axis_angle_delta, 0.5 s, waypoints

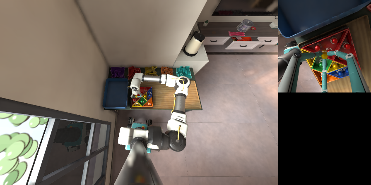R 415 74 835, 0 1 -100, 69 -72 0, 20, tips 0 -15 199, 13 8 199, -16 9 200. Base. Camera 78 2 1830, 36 4 -93, 11 -99 0

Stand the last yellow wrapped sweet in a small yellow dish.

position: -7.8 -1.6 -1.6; rotation: -0.08 0.15 -0.98 3.8; gripper: 0.5; thumb: 0.0 0.4 -0.1; index: -0.8 -0.3 -0.3; middle: 1.0 -0.5 -0.3
base: 0.0 0.0 0.0
